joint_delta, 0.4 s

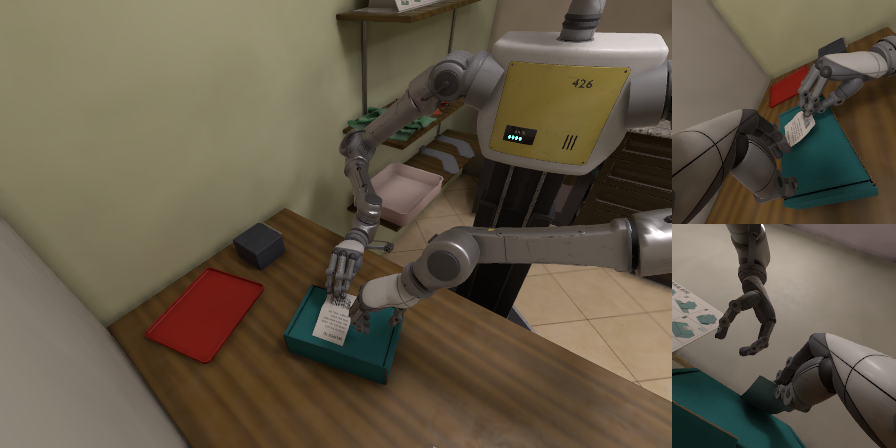R joints -3 51 -26 120 117 29 -76, 592 -296 994, 85 16 -50, 49 9 86, 0, tips 17 43 134, 25 53 135, 9 54 135, -11 51 132. L joints 83 20 -92 88 63 -36 34, 628 -178 1017, 0 0 -100, -43 90 0, 36, tips 14 -24 134, 25 -77 135, 7 -77 135, -11 -78 131. Torso joints 859. Base. Camera 985 -14 1599, -63 -45 -63, -53 85 -7

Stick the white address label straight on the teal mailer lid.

R471464502473405479557500t497531484i495480490m496487492r500500500 L500500500499500500500499t500500500i500500500m500500500r500500500 B500500500
